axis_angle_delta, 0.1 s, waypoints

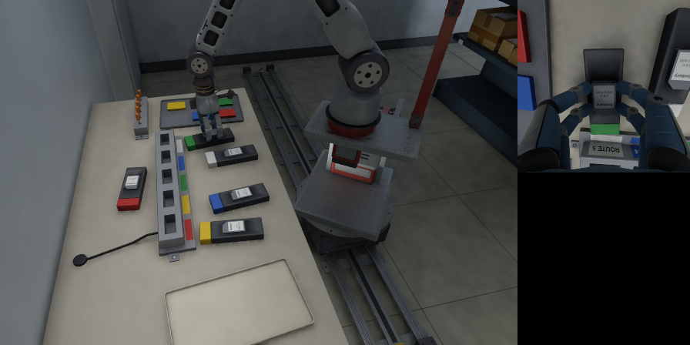R 490 -414 39, -2 3 -100, 70 71 1, 34, tips 19 -24 147, 18 26 147, -18 25 147, -18 -24 146. Base. Camera 1335 142 744, -68 -31 -66, -42 91 0

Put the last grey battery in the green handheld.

position: 0.0 0.0 0.7; rotation: -0.95 -0.33 -0.02 0.4; gripper: 3.7; thumb: 0.0 -0.3 0.0; index: 0.0 0.2 0.0; middle: 0.0 0.2 0.0; ring: 0.0 -0.2 0.0
base: 0.0 0.0 0.0
